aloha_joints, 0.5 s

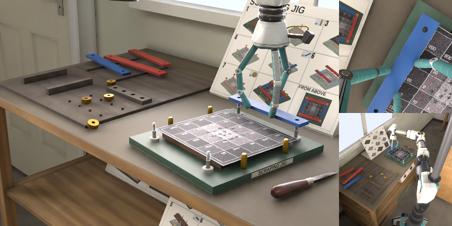R joints 89 97 -94 74 91 -82 -165, 302 -832 74, 2 -2 -100, -79 62 -3, 57, tips 0 -16 201, 37 24 200, -37 26 199. Torso joints 371. Base. Camera -891 -947 508, 90 26 -36, 28 -96 0
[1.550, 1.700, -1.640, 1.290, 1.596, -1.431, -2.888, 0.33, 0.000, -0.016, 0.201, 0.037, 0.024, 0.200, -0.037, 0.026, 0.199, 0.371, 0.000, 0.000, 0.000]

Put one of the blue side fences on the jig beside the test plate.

[1.545, 1.698, -1.647, 1.288, 1.600, -1.420, -2.888, 0.24, 0.000, 0.000, 0.196, 0.034, 0.011, 0.199, -0.035, 0.014, 0.199, 0.371, 0.000, 0.000, 0.000]
